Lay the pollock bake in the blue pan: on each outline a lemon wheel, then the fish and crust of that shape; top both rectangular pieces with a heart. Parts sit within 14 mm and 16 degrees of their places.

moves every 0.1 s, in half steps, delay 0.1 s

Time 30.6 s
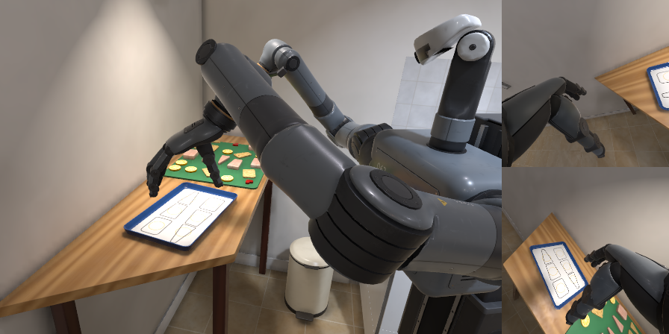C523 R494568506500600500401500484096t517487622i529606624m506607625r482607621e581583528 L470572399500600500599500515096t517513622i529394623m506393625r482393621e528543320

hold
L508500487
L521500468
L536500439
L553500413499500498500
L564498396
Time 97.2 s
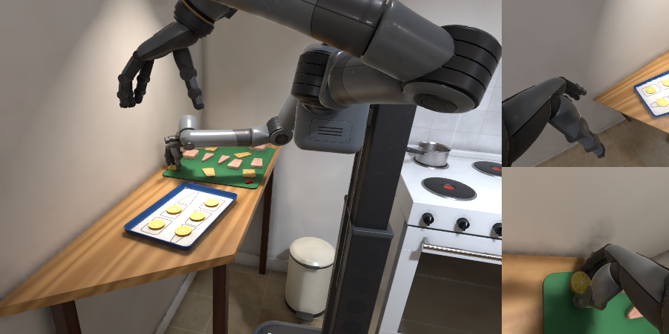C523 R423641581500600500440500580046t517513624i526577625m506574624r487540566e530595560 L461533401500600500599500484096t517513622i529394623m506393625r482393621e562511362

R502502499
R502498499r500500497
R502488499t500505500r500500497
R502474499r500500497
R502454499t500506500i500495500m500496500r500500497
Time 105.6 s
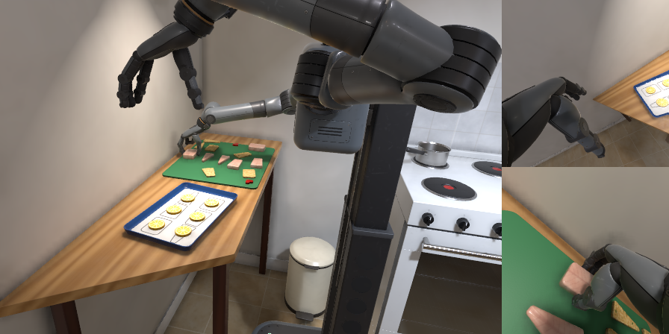C523 R435639617501600500401501515051t517511623i526579624m506578625r487540564e544573593 L461533401500600500599500484096t517513622i529394623m506393625r482393621e562511362

R500448500r500500497
R500452500r500500497
R500474500
Rr500501498
hold
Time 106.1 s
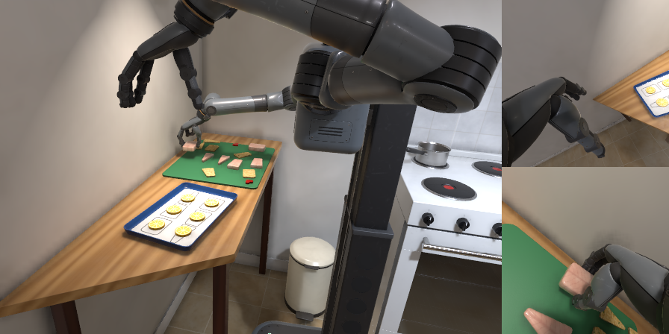C523 R435630617501600500401501515050t517511623i526578625m506578625r487540560e546570596 L461533401500600500599500484096t517513622i529394623m506393625r482393621e562511362

hold
R509496476499502503500t501507500m500496499r500501499
R518494447e532502502
R529494418500504500500
R534494396500506500500
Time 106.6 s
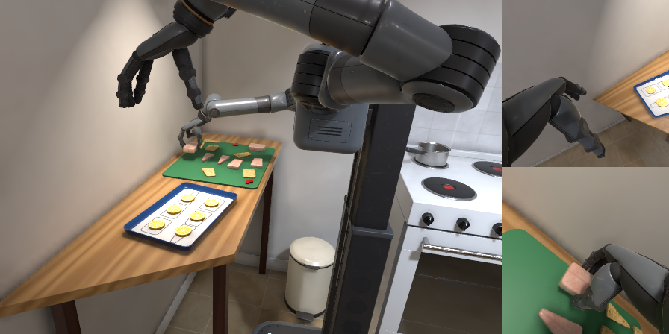C523 R436630612500600500401500516050t517511623i526578625m506578624r487542558e550571596 L461533401500600500599500484096t517513622i529394623m506393625r482393621e562511362

R539498379500508500500
R542498374499508498500
R541498372497506499500
R542498374498506501500
R542498374500508500500
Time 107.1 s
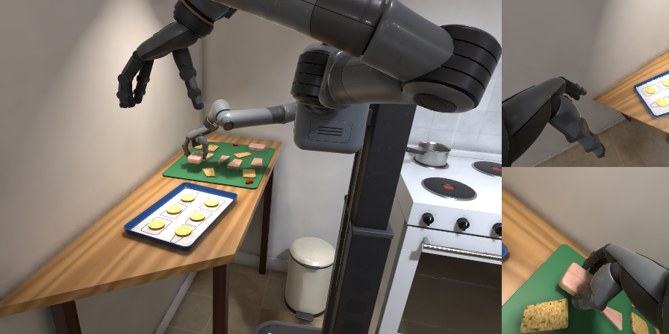C523 R448629577499600500403500523050t517511624i526578625m506578624r487542558e561579590 L461533401500600500599500484096t517513622i529394623m506393625r482393621e562511362

R543498371499508498500
R541498372499506498500
R541500372499506498500e502536455
R542500374499506498500e498536450
R543500376500506500500e494536445
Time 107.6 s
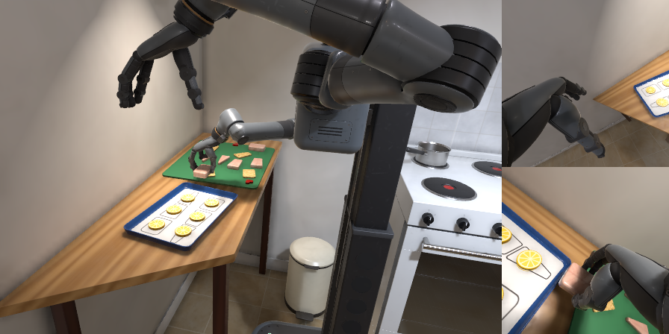C523 R459629543500600500405500530050t517511624i526578625m506578624r487542558e565589577 L461533401500600500599500484096t517513622i529394623m506393625r482393621e562511362

R539502379500506500500e492536439
R536508387499506498500e490532440
R531520405499506498500e493524448
R524530428
R514538461498502501500
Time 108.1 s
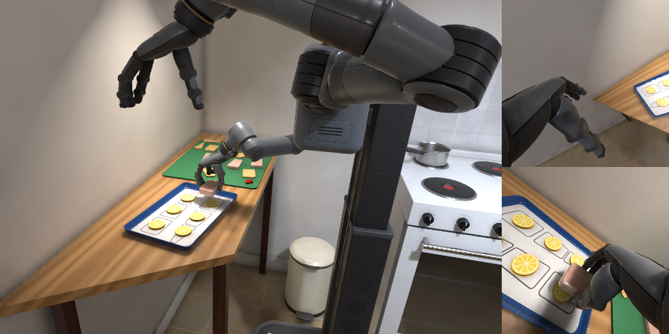C523 R469632514500600500407500536050t517511624i526578625m506578624r487542558e563598562 L461533401500600500599500484096t517513622i529394623m506393625r482393621e562511362

R506538487
R502528499
R500516500
R500506500
hold
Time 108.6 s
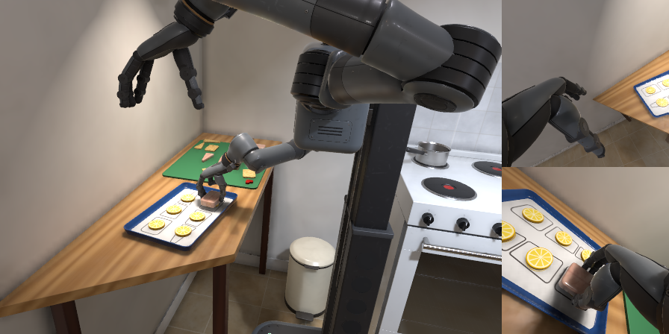C523 R470640511499600500407500536050t517511624i526578625m506578624r487542558e564599559 L461533401500600500599500484096t517513622i529394623m506393625r482393621e562511362

hold
hold
Rt500505500i500498500m500497500
R500498500t500502500i500499500m500499500
R500496500t500499500i500501500m500501500
R500494500t500499500i500501500m500501500
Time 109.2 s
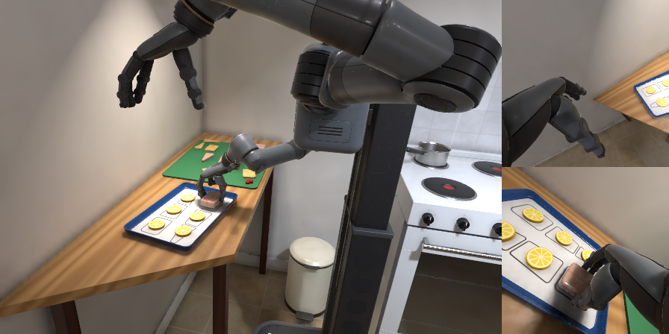C523 R470640511500600500407500536051t517511624i526578625m506578625r487542558e564599559 L461533401500600500599500484096t517513622i529394623m506393625r482393621e562511362

R500494500t500498500i500502500m500502500
R500490500t500498500i500503500m500503500
R500472500t500495500i501506500m500506500r500500501
R501454508t500497500r500499504
R507450546t500499500m500504500r500498506e511488532
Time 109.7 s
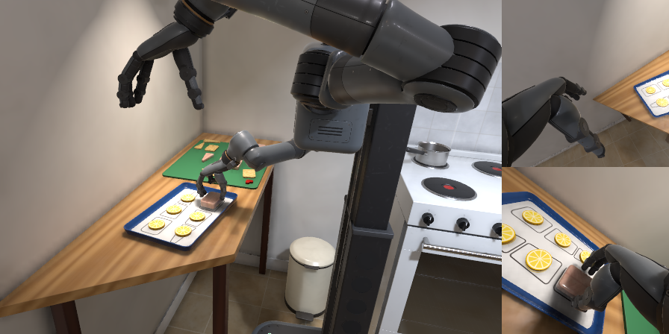C523 R470636511499600499407500536058t517508624i527582625m506582625r487542558e564599559 L461533401500600500599500484096t517513622i529394623m506393625r482393621e562511362

R517460587502498499500t500501500r500499506
R523476617
R525488631500496500500t500501500r500500503
R528496632
R527498630500498500500e568420564
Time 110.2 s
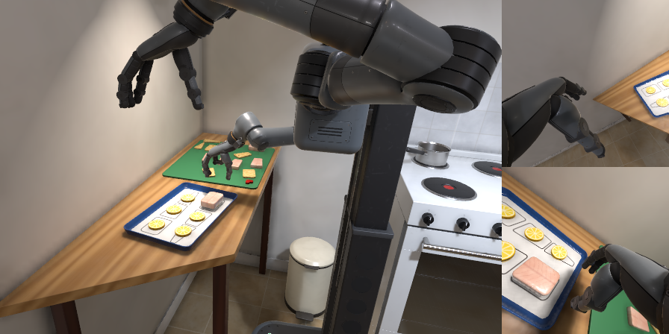C523 R475627534500600500406500534062t517507624i527585625m506586625r487541566e575590573 L461533401500600500599500484096t517513622i529394623m506393625r482393621e562511362

R525500631502498499500e563414557
R525500629502496499500e557416544
R525502629e550418536
R523502625501498502500
R521504613
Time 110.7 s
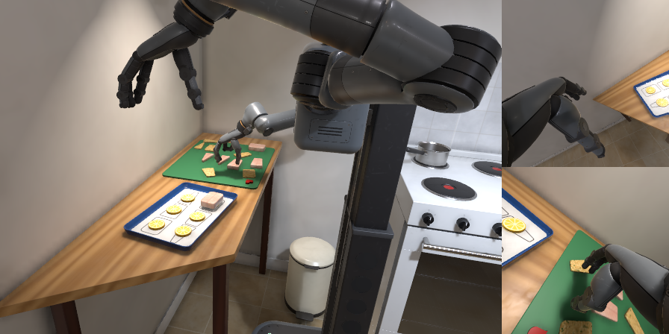C523 R481627569500600499405501531062t517507624i527585625m506586625r487540567e592568587 L461533401500600500599500484096t517513622i529394623m506393625r482393621e562511362

R520508597
R515514575502498499500
R512520553
R505514528
hold
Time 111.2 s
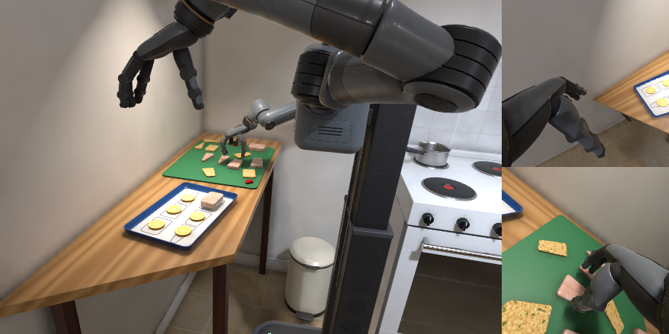C523 R486630592500600500404500529062t517507624i527585625m506586625r487540567e596556590 L461533401500600500599500484096t517513622i529394623m506393625r482393621e562511362

hold
R502500499
R502504499t500503500i500497500m500497500
R504522501i500499500m500499500
R505540503t500507500i500497500m500497499r500500498
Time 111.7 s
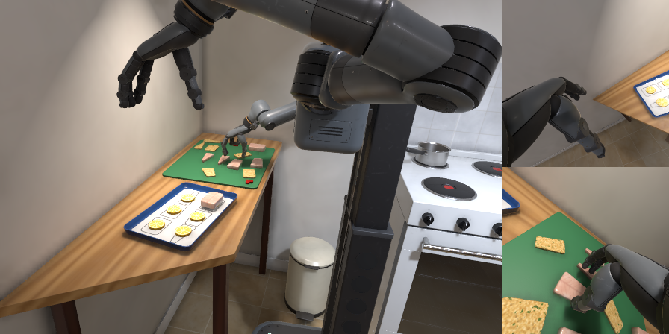C523 R486631593500600500404500529061t517507624i527585625m506586625r487540567e597556590 L461533401500600500599500484096t517513622i529394623m506393625r482393621e562511362

R505542503t499500500i500499500m500499500r500499500
R502536499t500504500i500497500m500497500r500500499
R500524500t500499500i500499500m500499500r500500501
R500512500m500499500
R500504500t500499500
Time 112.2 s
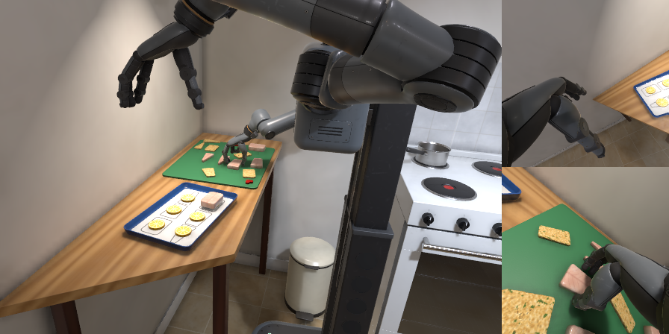C523 R487640594500600500404500529053t517512624i527582625m506582625r487540566e596562588 L461533401500600500599500484096t517513622i529394623m506393625r482393621e562511362

hold
hold
Rt500503500i500497500m500497500
Rt500505500i500495500m500495500
Rm500495500
Rt500504500i500495500m500495500
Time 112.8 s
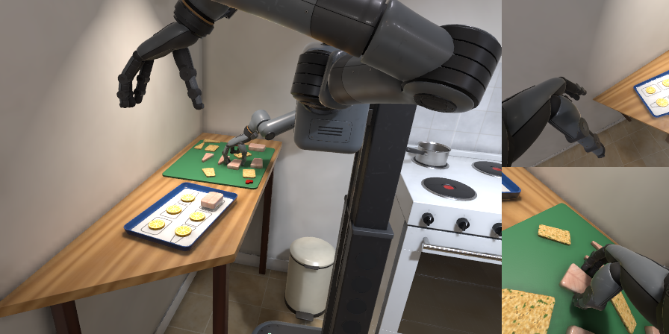C523 R487641594500600500404500529048t517514624i526578625m506579625r487540567e596562587 L461533401500600500599500484096t517513622i529394623m506393625r482393621e562511362

Rt500504500i500495500m500495500
Rt500499500i500501500m500495500
Ri500501500m500498500
Rt500504500i500498500r500500499
Rt500509499i500495499m500499499r500500497
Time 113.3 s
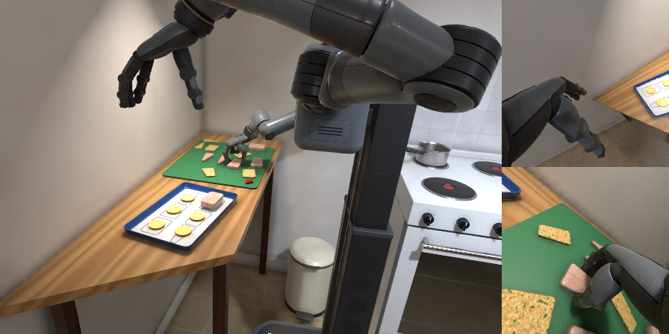C523 R487641594500600500404500529045t517514624i526577625m506574625r487540567e596562587 L461533401500600500599500484096t517513622i529394623m506393625r482393621e562511362

R500490500
R500474500m500497499r500500497
R500454500t501507499i500496500m500496499r500500497
R500446500r500500497e505456520
R500462500r500500497e503470514
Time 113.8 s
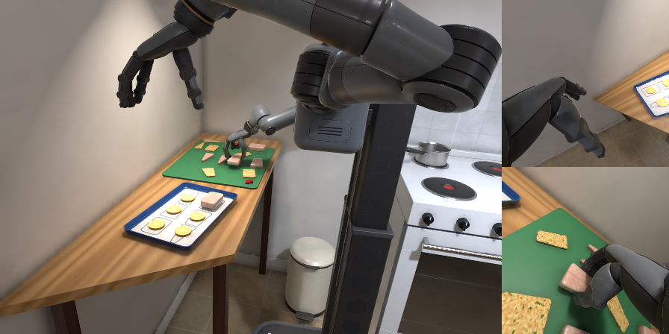C523 R487634593500600500404500529042t516517623i526576625m506574624r487540562e597559589 L461533401500600500599500484096t517513622i529394623m506393625r482393621e562511362

R500486500500498500500e499490504
Rr500501498
hold
hold
R500498500r500501499
R494492489
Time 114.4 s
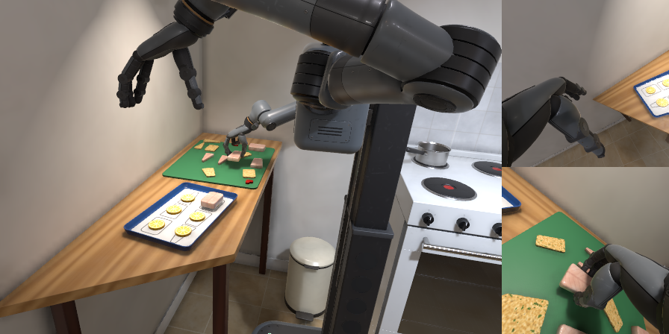C523 R487631593500600500404500529041t517517623i526575625m506574624r487541559e597555590 L461533401500600500599500484096t517513622i529394623m506393625r482393621e562511362

R487484473500502500500
R471482446
R457486417500502500500
R448492397500504500500
R443496386e432578487
